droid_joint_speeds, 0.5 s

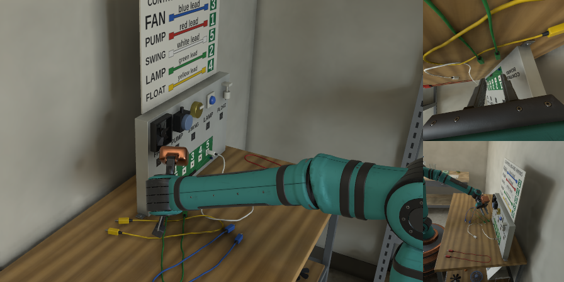R joints -10 1 113 -65 52 96, 748 -39 76, 55 -63 -55, 75 66 0, 32. Base. Camera -67 721 778, 61 -67 -43, -72 -69 4

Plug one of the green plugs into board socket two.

[0.03, 0.10, 0.02, -0.10, -0.11, 0.11, 0.71, 0.000, 0.000, 0.000]
